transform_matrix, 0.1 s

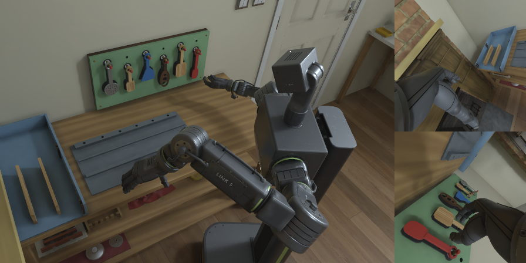R 257 -679 171, 53 -85 -4, 85 52 6, 29, tips 13 18 105, 20 60 106, 6 60 105, -8 34 55, -18 33 50. L 505 290 547, 0 0 -100, -100 0 0, 81, tips 13 10 103, 18 -89 104, 3 -90 105, -11 -90 102, -24 -88 86. Base. Camera 458 805 1276, -9 -70 -71, -99 2 10
right matrix: 0.024 0.849 0.527 0.257 0.066 0.525 -0.849 -0.679 -0.998 0.055 -0.044 0.171; gripper: 0.029; thumb: 0.013 0.018 0.105; index: 0.020 0.060 0.106; middle: 0.006 0.060 0.105; ring: -0.008 0.034 0.055; little: -0.018 0.033 0.050
left matrix: 0.003 -1.000 -0.002 0.505 -1.000 -0.003 -0.002 0.290 0.002 0.003 -1.000 0.547; gripper: 0.081; thumb: 0.013 0.010 0.103; index: 0.018 -0.089 0.104; middle: 0.003 -0.090 0.105; ring: -0.011 -0.090 0.102; little: -0.024 -0.088 0.086
base: 0.000 0.000 0.000

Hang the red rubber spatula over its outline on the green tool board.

done
